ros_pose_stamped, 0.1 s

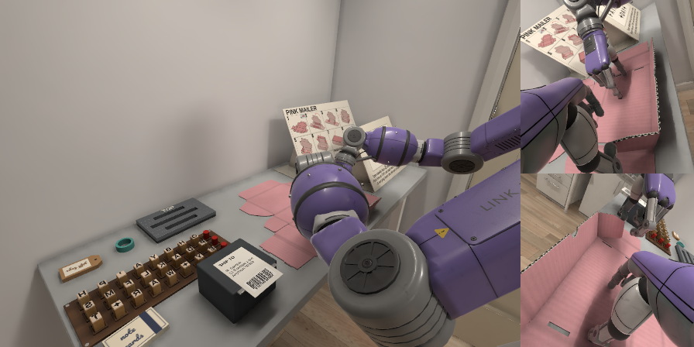R 505 -96 17, -4 0 -100, 2 100 0, 44, tips 15 7 125, 15 90 126, 6 44 73, -10 40 65. L 479 61 64, 6 -9 -99, -48 87 -11, 27, tips 16 -18 107, 16 -77 108, 6 -44 74, -10 -40 66. Base. Camera 177 614 449, 62 -68 -39, -73 -68 1
right_pose: {position: {x: 0.5052, y: -0.0956, z: 0.0172}, orientation: {x: -0.008, y: -1.000, z: 0.001, w: 0.019}}
right_gripper: {position: 0.0443}
right_thumb: {thumb_x: 0.0154, thumb_y: 0.0073, thumb_z: 0.1251}
right_index: {index_x: 0.0146, index_y: 0.0896, index_z: 0.1258}
right_middle: {middle_x: 0.0063, middle_y: 0.0437, middle_z: 0.0726}
right_ring: {ring_x: -0.0099, ring_y: 0.0403, ring_z: 0.0646}
left_pose: {position: {x: 0.4795, y: 0.0606, z: 0.0638}, orientation: {x: -0.248, y: 0.967, z: -0.053, w: 0.015}}
left_gripper: {position: 0.0275}
left_thumb: {thumb_x: 0.0157, thumb_y: -0.0178, thumb_z: 0.1066}
left_index: {index_x: 0.0160, index_y: -0.0769, index_z: 0.1078}
left_middle: {middle_x: 0.0063, middle_y: -0.0436, middle_z: 0.0743}
left_ring: {ring_x: -0.0099, ring_y: -0.0402, ring_z: 0.0659}
base: {forward: 0.0000, left: 0.0000, turn_left: 0.000}

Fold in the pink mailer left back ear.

right_pose: {position: {x: 0.5021, y: -0.0985, z: 0.0029}, orientation: {x: -0.007, y: -1.000, z: 0.002, w: 0.025}}
right_gripper: {position: 0.0524}
right_thumb: {thumb_x: 0.0146, thumb_y: 0.0014, thumb_z: 0.1244}
right_index: {index_x: 0.0150, index_y: 0.0933, index_z: 0.1256}
right_middle: {middle_x: 0.0064, middle_y: 0.0438, middle_z: 0.0721}
right_ring: {ring_x: -0.0099, ring_y: 0.0403, ring_z: 0.0647}
left_pose: {position: {x: 0.5097, y: 0.0723, z: 0.0798}, orientation: {x: -0.218, y: 0.974, z: -0.049, w: 0.031}}
left_gripper: {position: 0.0276}
left_thumb: {thumb_x: 0.0158, thumb_y: -0.0179, thumb_z: 0.1066}
left_index: {index_x: 0.0159, index_y: -0.0776, index_z: 0.1082}
left_middle: {middle_x: 0.0063, middle_y: -0.0433, middle_z: 0.0748}
left_ring: {ring_x: -0.0099, ring_y: -0.0402, ring_z: 0.0660}
